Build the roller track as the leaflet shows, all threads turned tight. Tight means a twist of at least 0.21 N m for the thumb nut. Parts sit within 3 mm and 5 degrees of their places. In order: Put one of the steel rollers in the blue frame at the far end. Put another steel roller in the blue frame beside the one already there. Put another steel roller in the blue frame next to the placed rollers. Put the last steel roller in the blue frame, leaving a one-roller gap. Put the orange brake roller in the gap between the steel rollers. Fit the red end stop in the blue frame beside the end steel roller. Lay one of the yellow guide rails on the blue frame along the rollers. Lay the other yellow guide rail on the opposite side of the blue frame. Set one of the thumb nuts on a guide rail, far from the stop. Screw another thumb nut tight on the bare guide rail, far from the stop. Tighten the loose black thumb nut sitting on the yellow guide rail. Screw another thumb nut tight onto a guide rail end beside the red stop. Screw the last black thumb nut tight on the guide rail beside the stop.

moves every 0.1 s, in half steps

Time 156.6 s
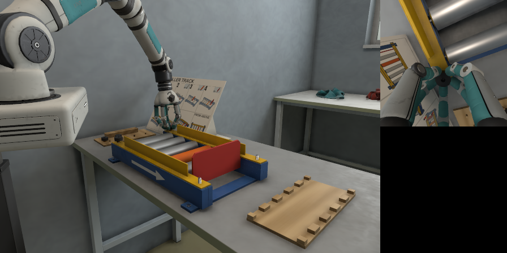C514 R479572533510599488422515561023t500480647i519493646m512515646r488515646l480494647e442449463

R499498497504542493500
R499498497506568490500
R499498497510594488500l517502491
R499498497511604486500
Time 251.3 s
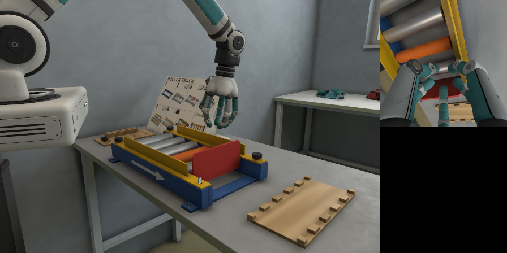C514 R519553469484599496587513452037t500473646i525491647m516521647r484521647l474492647e463427426

R407508557502442497500
R407508557501442498500
R407512557503442499500
R407514557504442498500
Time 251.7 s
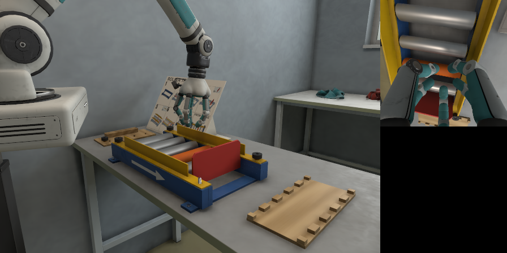C514 R499555482489599491599511494037t500473646i525491647m516522647r484521647l474492647e453425433

R408516555504444498500
R408516555504444498500
R408518555504444500500
R408518555504442500500
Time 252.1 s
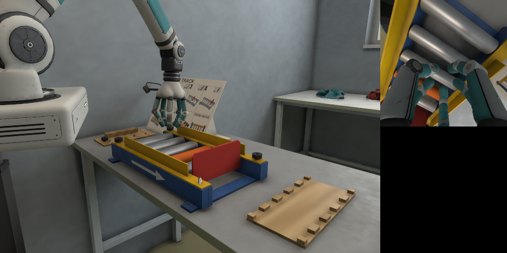C514 R480559494495599490593509536037t500473646i525491647m516522647r484521647l474492647e444425440

R409520553504442500500
R409520553506444499500
R410520556506444499500
R408520555504444500500
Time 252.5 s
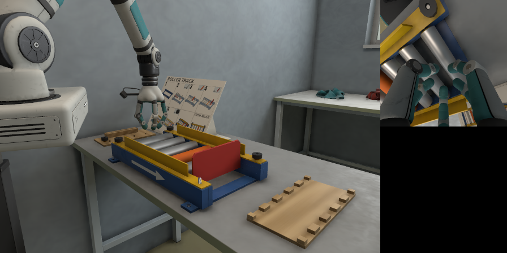C514 R461564507500600491570506571037t500473646i525491647m516522647r484521647l474492647e435427447

R409520553503444502500
R409520553503444502500
R411520555506444502500
R411520555505442503500
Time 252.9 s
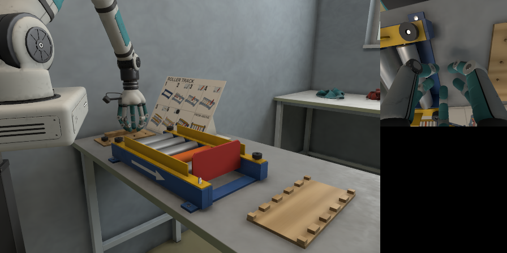C514 R441569519502600494534505594037t500473646i525491647m516522647r484521647l474492647e426431455

R410520556505442503500
R410522556503444502500
R411522555503444502500
R412520553504444505500
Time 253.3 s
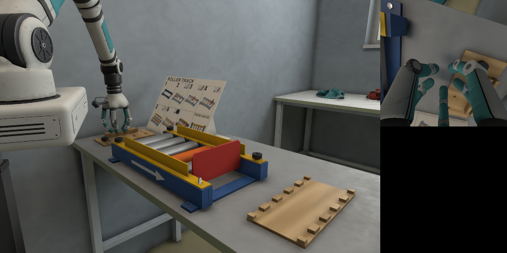C514 R422574532503600497492503600037t500473646i525491647m516522647r484521647l474492647e417439462

R418518550504448505500
R428516542502456504500
R447512530502466504500
R465506521503478502500
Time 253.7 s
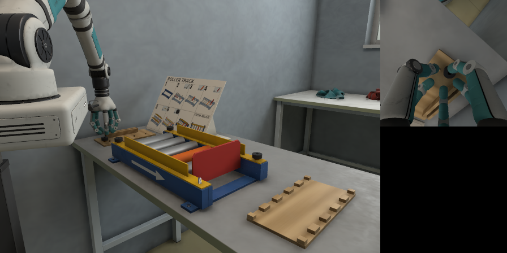C514 R407578542501600499460502591037t500473646i525491647m516522647r484521647l474492647e410446467

R485502509502490501500
R494498501
hold
hold
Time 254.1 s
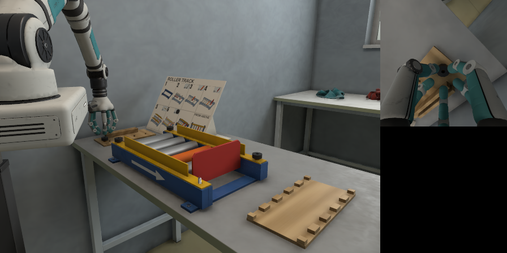C514 R405578543500600499455501590037t500473646i525491647m516522647r484521647l474492647e409447468

hold
hold
R501498498
R504498498
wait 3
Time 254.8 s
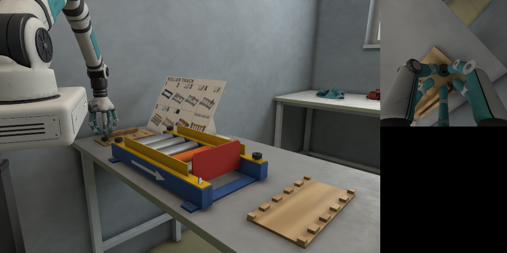C514 R405578543500600499456501590037t500473646i525491647m516522647r484521647l474492647e410447468

R498510499
R498522499500498500500
R499526497
R501524498
